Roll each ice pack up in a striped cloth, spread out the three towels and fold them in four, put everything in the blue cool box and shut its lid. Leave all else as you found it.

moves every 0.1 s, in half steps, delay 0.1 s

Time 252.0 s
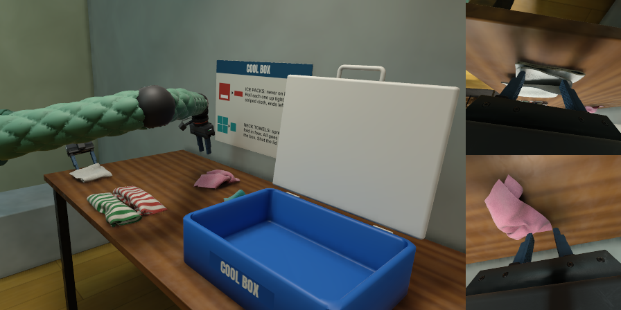C516 R475605615514598516430498572039e447536481 L341631623542581461578490562070e192581657

L507498505
L507498505
hold
L502498499502500499500
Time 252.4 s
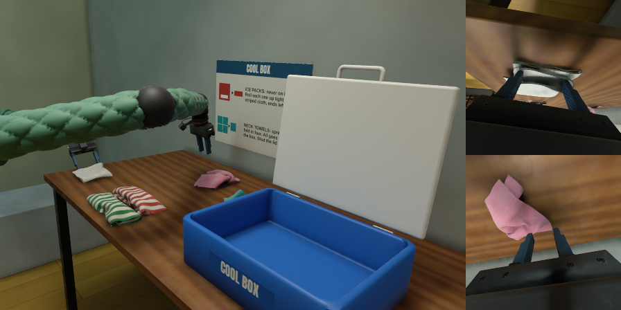C516 R475605615514598516430498572039e447536481 L343631624542581460578490562077e194581657

hold
hold
L498496501
L497492503500500500497
L492490507
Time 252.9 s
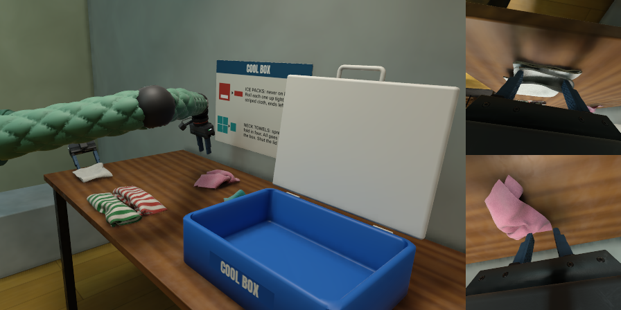C516 R475605615514598516430498572039e447536481 L343631625542581460578490562077e194581657

L489488509502500499493
L485486516
L481486521
L480488523e490494498
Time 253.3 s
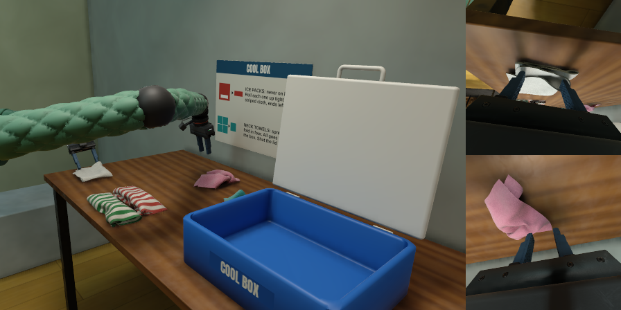C516 R475605615514598516430498572039e447536481 L341629627543581460578489562070e191580657

L480488523498498501497e493494498
L482486516494490505500e499496498
L485486507488482510496e503500500
L487484503483478514500e504496502
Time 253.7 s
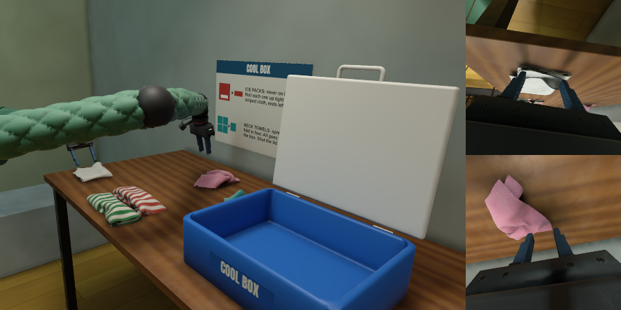C516 R474605615514598516430498572039e447536481 L337627632543581460576492565067e187579656

L487484500482476516497e504496502
L486480496480474517500e501494502
L485482495482474516497e500498500
L486482493481474514500e500496500
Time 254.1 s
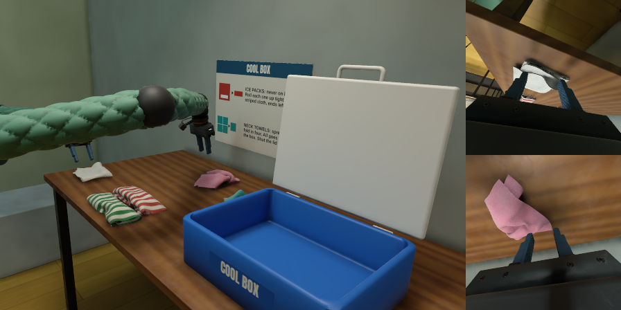C516 R474605615514598516430498572039e447536481 L334624632541580457563509577060e185576655

L486482493481474514496
L487484491480474517500
L487486491480474517497
L488488489480474517500
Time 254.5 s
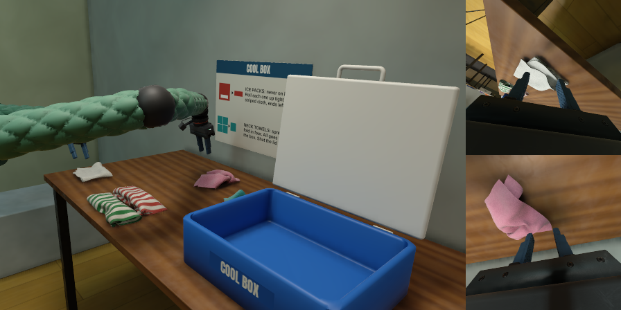C516 R474605615514598516430498572039e447536481 L331621631541579453546527585053e182575655

L490492488482474516497
L491494487482474516500
L491496487482474516497
L493498485482474516500
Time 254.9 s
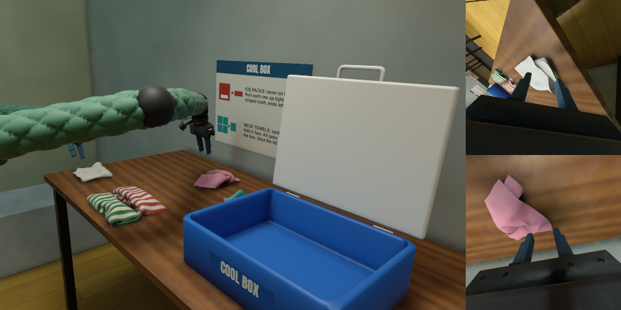C516 R474605615514598516430498572039e447536481 L329619629541577450524543587047e180574654

L493498485480474517496
L493498485482474516500e504494502
L493498485482474516497e501494502
L493498485482474516500
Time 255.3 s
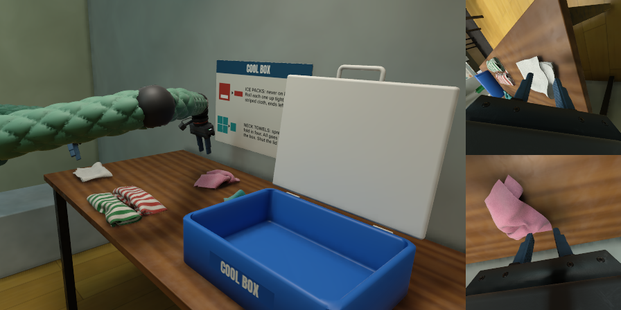C516 R474605615514598516430498572039e447536481 L327620627541575448502556583040e178573653

L494500484483474517497
L493504482483474517500
L494504481482474516497
L494506481482472516500
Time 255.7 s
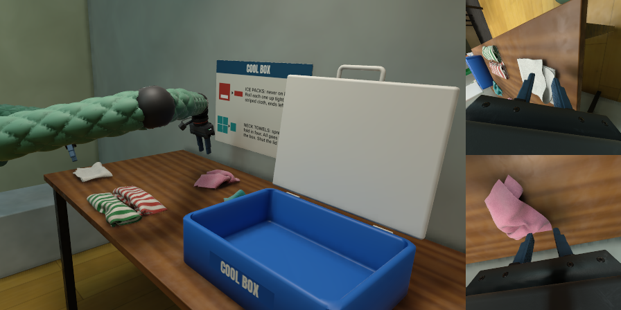C516 R474604615514598516430498572039e447537481 L326620624542573447479565573034e176572653

L496506480482474516500
L496504483485480513500
L498502486489486509500
L499500493495492507500
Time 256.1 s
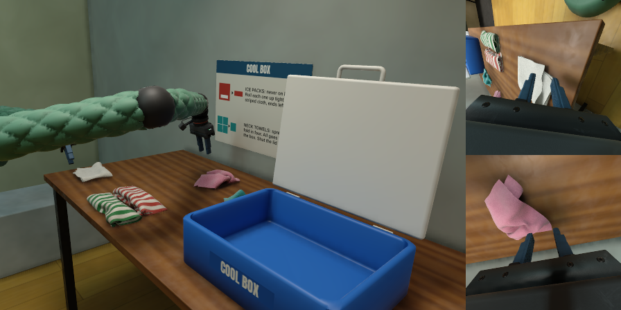C516 R474605615514598516430498572039e447537481 L325622620544571445460570558031e174573652

L499500496
L500498497500500500500
hold
L500498497
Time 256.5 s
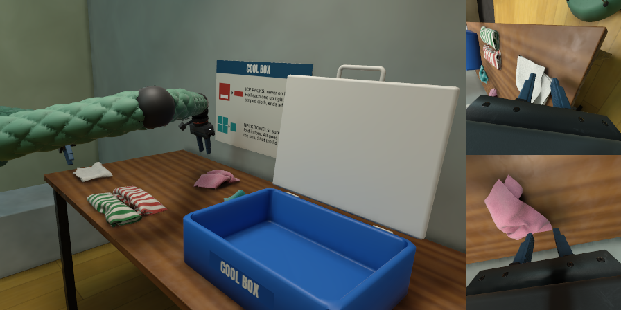C516 R474605615514598516430498572039e447537481 L325622620544571445456571555031e174573652

L503504495
L506510489500500500497
L510518484
L513522481
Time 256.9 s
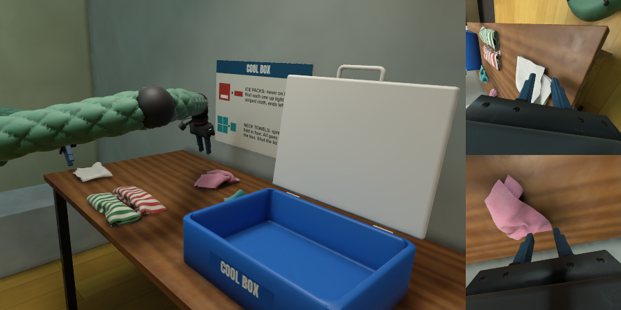C516 R474605615514598516430498572039e447537481 L326624619544571445456571555031e175573652

L514520480e529510509
L514516480e526508509
L513512481e529506509
L511510482
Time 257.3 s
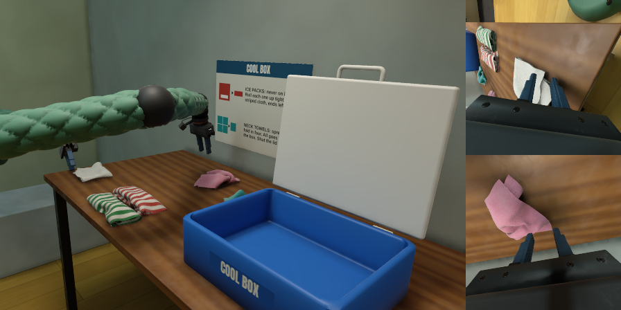C516 R474604615514598516430498572039e447536481 L328628615544571445456571555028e178574653

L511502485
L511500482
L511498482
L510496484
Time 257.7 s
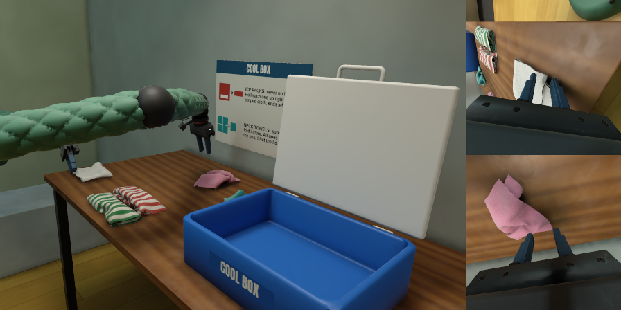C516 R474605615514598516430498572039e447536481 L331630612544571445456571555028e181575654

L510496484
L510498484
L511498485
L506498489
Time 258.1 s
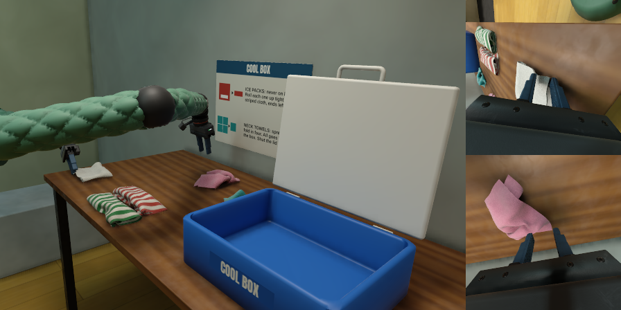C516 R474605615514598516430498572039e447536481 L333630609545571445456571555028e184576655

L503496495
hold
hold
L500498497
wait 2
L499498498500500500492
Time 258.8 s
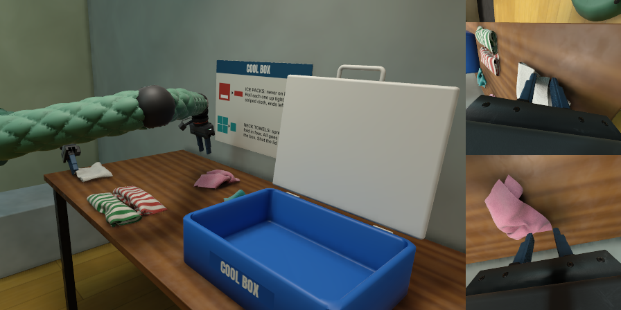C516 R475605615514598516430498572039e447536481 L334630608545571445456571555028e185576656

L497500500500500500490
L496500501
L496500501500500500493
L497500500
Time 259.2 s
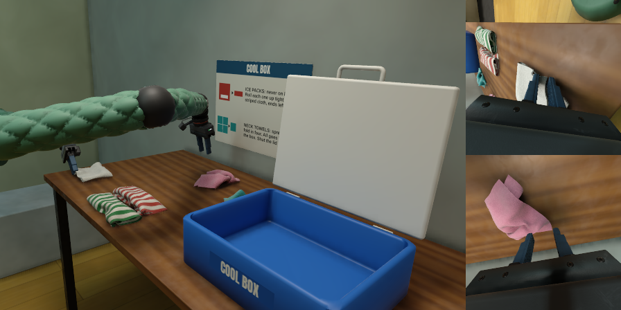C516 R474605615514598516430498572039e447536481 L334631608545571445456571555012e185576655

L500502500500500500497
L498502501
L497500500500500500497
L497500500
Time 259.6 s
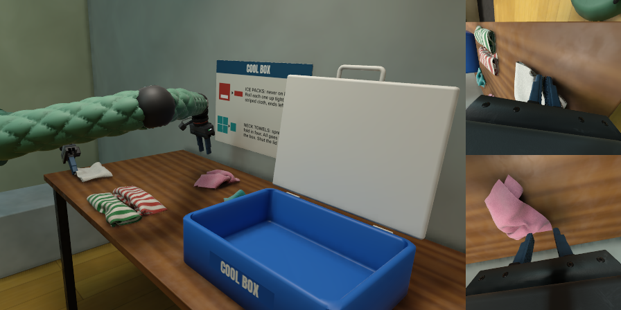C516 R475605615514598516430498572039e447536481 L333632609545570445456571555002e185576655

L497500500
L497500500
L497500500
hold
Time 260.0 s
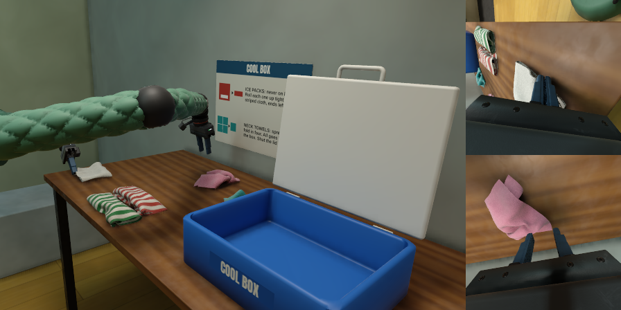C516 R474605615514598516430498572039e447536481 L333632609545570445456571555002e184577655

hold
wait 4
L499494498
L497488500
L494484502501500502500
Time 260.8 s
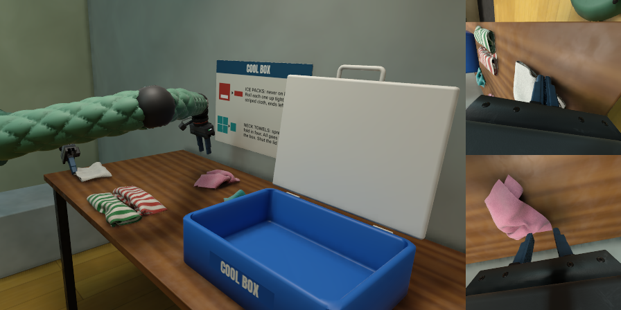C516 R475605615514598516430498572039e447536481 L333632610545570445456571555002e184577655

L493482504
L492484507
L494486511e501492502
L495490515
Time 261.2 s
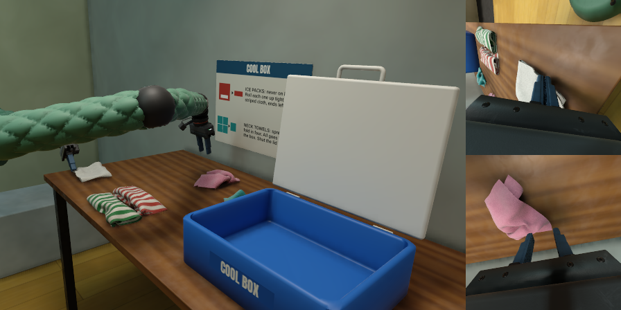C516 R474605615514598516430498572039e447536481 L331629611544571445455571555002e182575655

L497492518
L499494520
L497494521
L499496520
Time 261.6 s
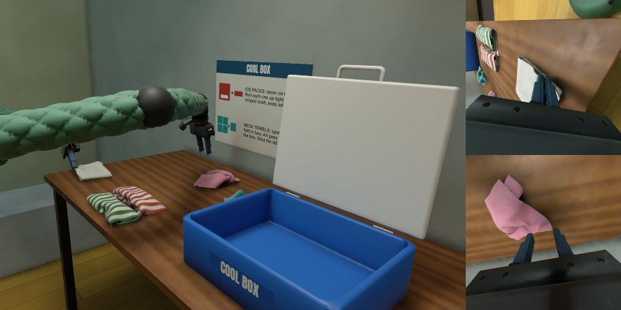C516 R475605615514598516430498572039e447536481 L331628615544571445456571555002e181574654

L499498517
L499500517
L500502518
L502502514
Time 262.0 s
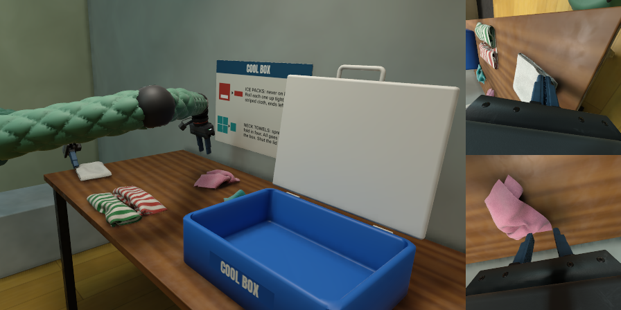C516 R474605615514598516430498572039e447536481 L330628620544571445456571555002e180574654

L501502507
L500500503
hold
hold
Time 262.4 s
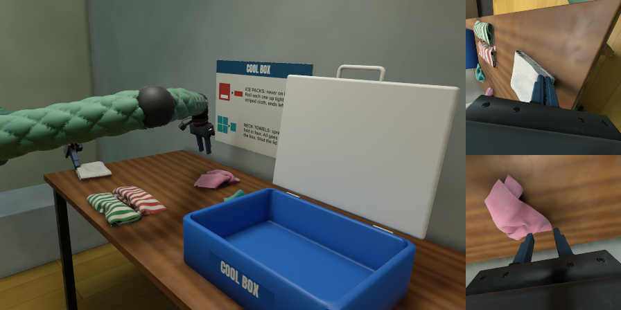C516 R474605615514598516430498572039e447536481 L331629622544571445456571555002e181575654

L500498497
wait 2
L499498498500500500506
L497496500500500500513
L496496501
L494496505
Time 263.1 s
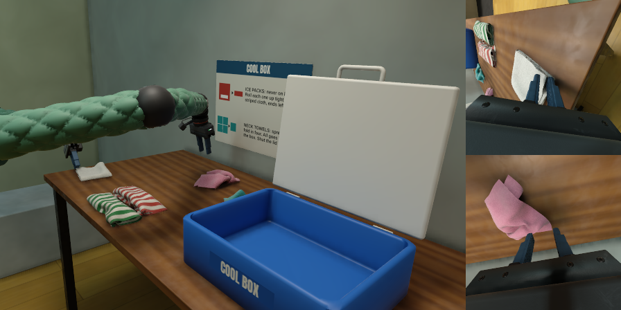C516 R474605615514598516430498572039e447536481 L330629622544571445455571555015e180575654

L488494510
L485490516500500500508
L488486513504500502500
L494480511508500506510
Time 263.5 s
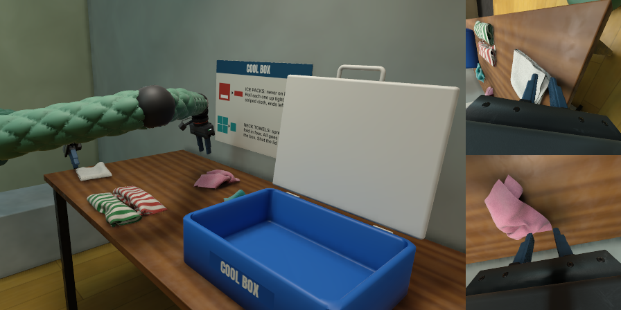C516 R474605615514598516430498572039e447536481 L328628624544571445456571555023e178575653

L504466505515500511500
L513454502520500517511e543460519
L518452500524500519500
L523458499524500519509
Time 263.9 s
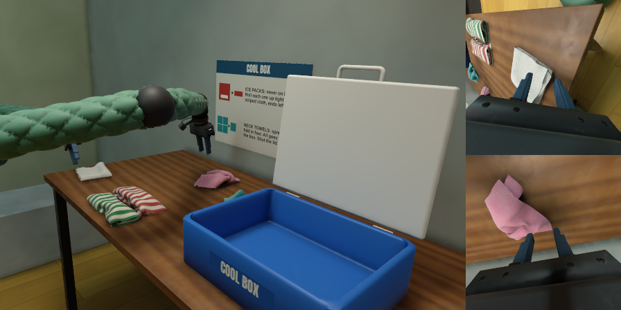C516 R474605615514598516430498572039e447537481 L329622626539579452451562561044e181569655

L527474495523500517500
L535490491521500519509
L542498485521500519500
L550500481522500516509
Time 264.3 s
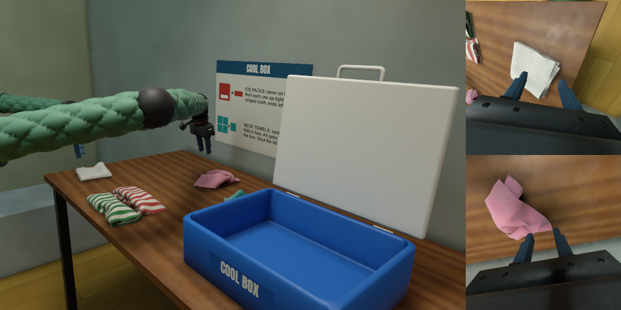C516 R474604615514598516430498572039e447537481 L334617626527590466444543570062e194561658

L555498478522500516500
L555496478521500519509e618468511
L551498480521500519500e612462507
L542498485522500516503e599470501
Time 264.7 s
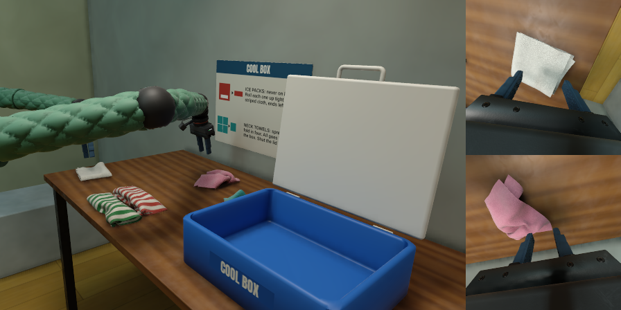C516 R475605615514598516430498572039e447537481 L346617622515597481439524575080e215555661

L533502490519500513500
L524504495515500511500
L516516497513500509500
L513526500511500506500
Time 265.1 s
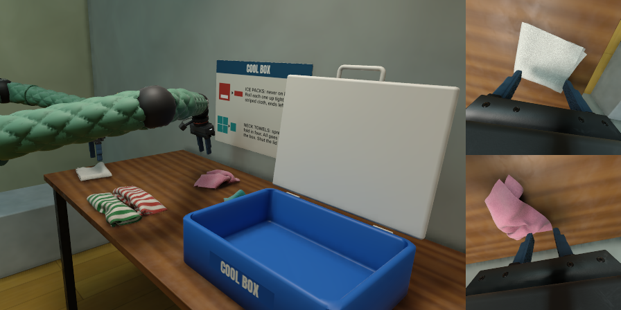C516 R475605615514598516430498572039e447536481 L354618620505600494437508578083e231549661

L506528500507500505500
L503522500504500505500
L500510500503500503500
hold
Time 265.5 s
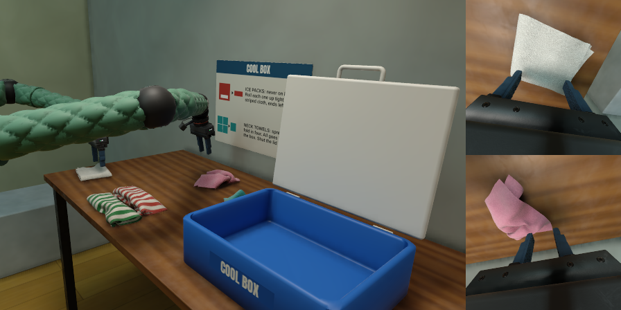C516 R475605615514598516430498572039e447536481 L356624620500600500437500578083e237550661

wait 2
L497498500
hold
L496498501
L496498501
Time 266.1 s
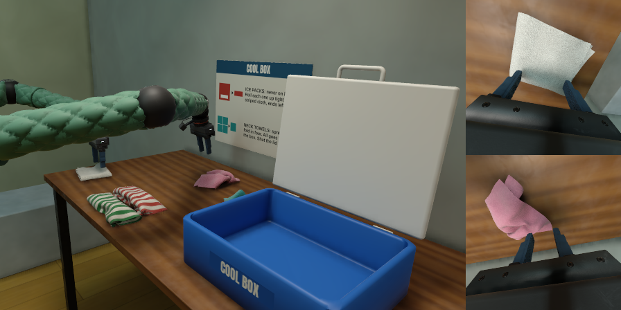C516 R475605615514598516430498572039e447536481 L356625620500600500437500578083e238550661

hold
hold
hold
L498502501
L498508501
